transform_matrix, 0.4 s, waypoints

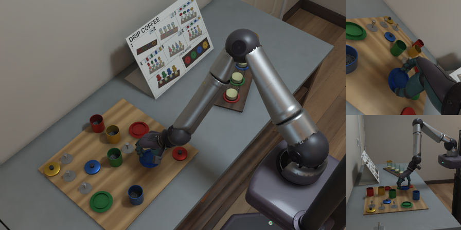R 521 199 917, 0 0 -100, 98 21 0, 54, tips 15 11 125, 24 79 125, 6 80 125, -10 42 56, -22 41 52. Base. Camera -35 720 2180, 39 -46 -80, -76 -65 0
matrix: -0.215 0.977 0.000 0.521 0.977 0.215 -0.002 0.199 -0.002 -0.001 -1.000 0.917; gripper: 0.054; thumb: 0.015 0.011 0.125; index: 0.024 0.079 0.125; middle: 0.006 0.080 0.125; ring: -0.010 0.042 0.056; little: -0.022 0.041 0.052
base: 0.000 0.000 0.000

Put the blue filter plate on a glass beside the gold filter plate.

matrix: -0.045 0.999 0.000 0.526 0.999 0.045 -0.003 0.094 -0.003 0.000 -1.000 0.954; gripper: 0.039; thumb: 0.015 0.025 0.123; index: 0.023 0.072 0.125; middle: 0.006 0.073 0.124; ring: -0.011 0.043 0.055; little: -0.022 0.042 0.051
